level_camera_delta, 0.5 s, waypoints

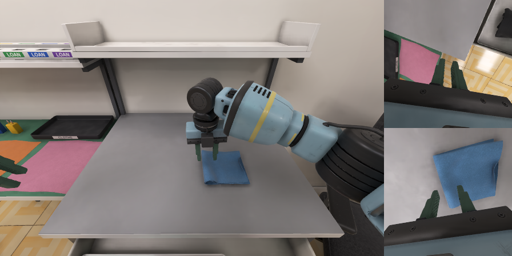R 48 368 355, 7 100 0, 100 -7 0, 39. L -334 246 185, 8 94 34, 7 33 -94, 15. Base. Head 0 36. Camera 542, 0 59 81, 100 0 0

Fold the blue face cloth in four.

R499543500500499498500 B500500500 E500501
